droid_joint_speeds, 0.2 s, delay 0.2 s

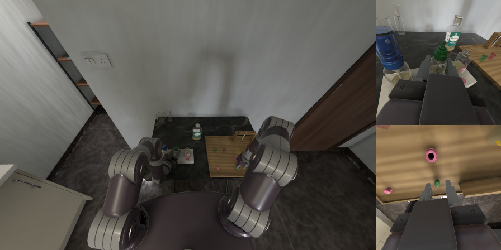R joints 38 43 43 84 0 10 -34, 338 -406 48, 1 0 -100, -7 -100 0, 36. L joints -13 64 52 79 -17 -94 -5, 477 26 94, 85 -49 -18, -50 -86 -1, 39. Torso joints 760. Base. Head -6 49. Camera 20 -9 888, 66 -6 -75, -10 -100 0

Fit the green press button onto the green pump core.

[0.00, 0.09, 0.00, -0.07, 0.01, -0.01, 0.00, 0.61, 0.00, 0.00, 0.00, 0.00, 0.00, 0.00, 0.00, 0.70, 0.000, 0.000, 0.000, 0.00, 0.00, 0.00]
